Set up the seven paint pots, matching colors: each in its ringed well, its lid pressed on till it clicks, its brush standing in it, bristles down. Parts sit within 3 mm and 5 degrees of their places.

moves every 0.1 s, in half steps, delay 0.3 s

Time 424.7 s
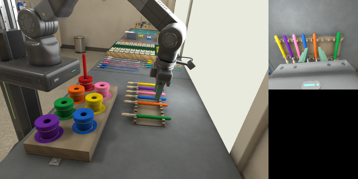C527 R530580398494599516496516401035e477457424

R497542501
R497526501
R499512502
hold
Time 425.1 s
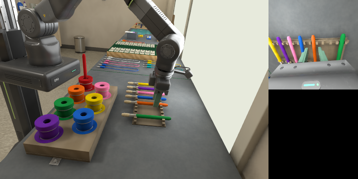C527 R529590398493599516496516401035e481462423

hold
R498498499500500500466
hold
hold
hold
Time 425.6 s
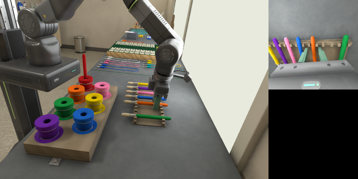C527 R529591398494599516496516401035e482463423

hold
hold
hold
hold
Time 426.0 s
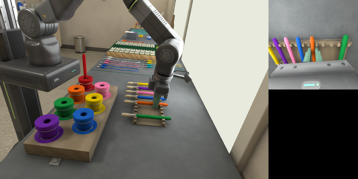C527 R529591398493599516496516401012e482463423

R499486502
R499468502
R497440501500500496500
R493416501503498490500
R487398500506494476500
R478394500508490463500
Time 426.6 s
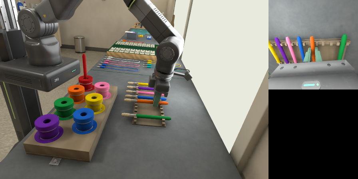C527 R529587398494599516496516401011e479459424

R462396499509488453500
R447406497512486447500
R430420495512486446500
R417434495512486446500
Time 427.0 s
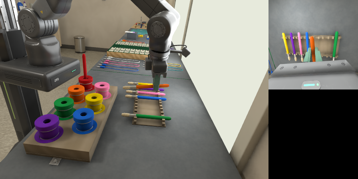C527 R526566398514597520505520402011e460440425

R408448495512486446500
R403460497512486443500
R401466496512484443500
R399464495511484445500
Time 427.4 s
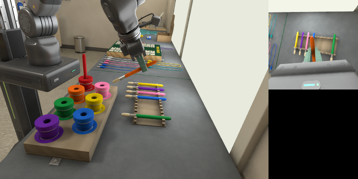C527 R510549397549582531523522405011e436428421

R397466494511484445500
R395466495512486443500
R394468497513486444500
R394474497512484447500
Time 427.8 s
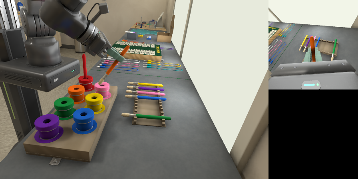C527 R488541396573553543541516410011e423428409

R399488495509486457500
R411502497507490470500
R441514501504494484500
R470522502
